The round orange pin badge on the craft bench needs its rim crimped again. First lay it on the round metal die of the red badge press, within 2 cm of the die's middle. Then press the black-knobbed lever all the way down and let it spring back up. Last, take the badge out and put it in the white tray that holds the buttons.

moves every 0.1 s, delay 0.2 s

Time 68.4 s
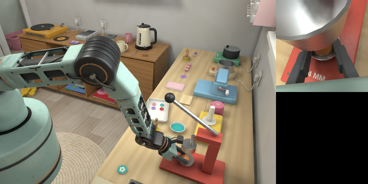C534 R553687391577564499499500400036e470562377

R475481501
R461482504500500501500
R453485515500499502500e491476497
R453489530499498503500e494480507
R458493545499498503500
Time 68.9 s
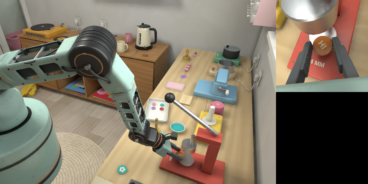C534 R545681392577564500499500400036e468555376

R462496555499497503500
R465497561500497503500
R466498563500497503500
R468499564500497503500e501496536
R470499565500497502500e500498537
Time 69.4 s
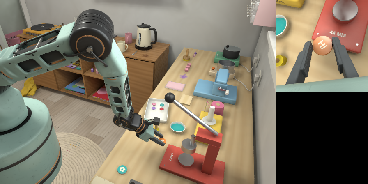C534 R528678411574567502503500400036e467547386

R474499566499497502500e499499538
R478498567499496503500
R485498569
R492498569500497503500
R498502571500497503500e495505541
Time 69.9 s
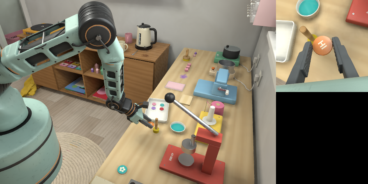C534 R517677437571570505507500400036e467546404

R503506570500497503500e496510539
R505513565500497503500e498517536
R506517559e500521531
R504518546500498502500
R503514533
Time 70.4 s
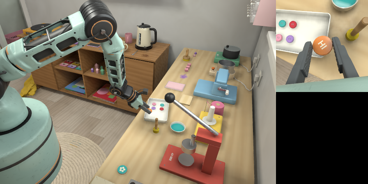C534 R517679465568573508511500401036e464548424

R501509519
hold
hold
hold
hold
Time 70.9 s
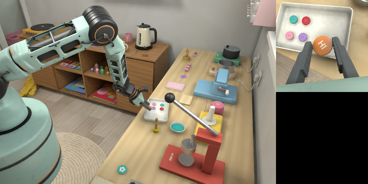C534 R519683475567574509513500401036e464554432

R508502500
R517503499
R530504498
R538505498
R541510497e509518491
R538516497e510524492
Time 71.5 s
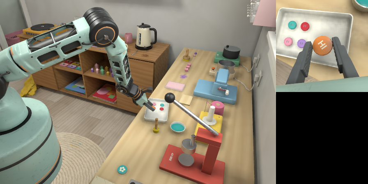C534 R525684475567574509513500401036e464555432

R527522498e510527493
R515524499e509526494
R505522500e507522495
R501518501e506518495
R500514502
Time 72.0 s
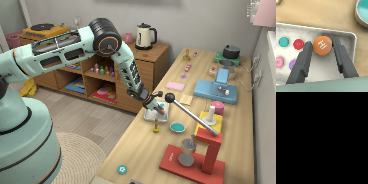C534 R537691474567574509513500401036e467564431

R500511502500500500511
R500508501
R499505501
hold
hold
